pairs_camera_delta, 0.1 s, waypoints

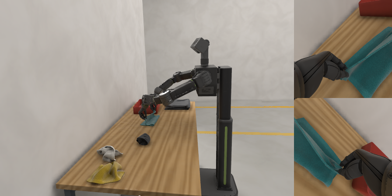R 76 124 2156, 30 94 16, -93 25 28, 0, tips 13 37 103, 19 48 106, 3 44 103, -10 42 102, -24 42 92. L -16 179 1933, 34 91 22, 85 -20 -49, 0, tips 13 -33 106, 19 -45 106, 4 -43 107, -10 -39 102, -23 -40 92. Base. Camera 676, -6 -97 -22

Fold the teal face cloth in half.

R: position x=+2 y=+24 z=+5 rotation rx=+0.2 ry=+0.1 rz=+0.4 grip=+1 thumb thumb_x=+1 thumb_y=+8 thumb_z=-4 index index_x=-1 index_y=-10 index_z=-4 middle middle_x=+0 middle_y=+0 middle_z=+0 ring ring_x=+0 ring_y=+0 ring_z=+0 little little_x=+0 little_y=+0 little_z=+0 | L: position x=+2 y=+24 z=+5 thumb thumb_x=+2 thumb_y=-21 thumb_z=-8 index index_x=-1 index_y=+10 index_z=-4 middle middle_x=+0 middle_y=+7 middle_z=-3 ring ring_x=+0 ring_y=+0 ring_z=+0 little little_x=+0 little_y=-1 little_z=+0 | base forward=+0 left=+0 turn_left=+0.0
